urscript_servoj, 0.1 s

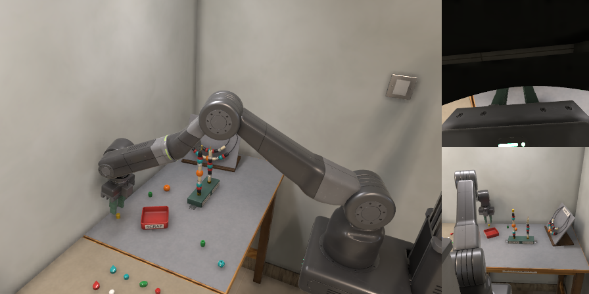R joints -15 70 43 -3 57 16, 794 116 46, 17 0 -98, 0 -100 0, 28. Torso joints 443. Base. Camera 162 775 748, 33 -82 -47, -91 -40 5
servoj([-0.2559, 1.2300, 0.7517, -0.0484, 0.9882, 0.2747])
rq_move(190)
set_torso([0.443])
set_base([0.000, 0.000, 0.0000])

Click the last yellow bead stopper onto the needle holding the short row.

servoj([-0.2553, 1.2560, 0.7502, -0.0492, 0.9638, 0.2756])
set_base([0.000, 0.000, 0.0001])
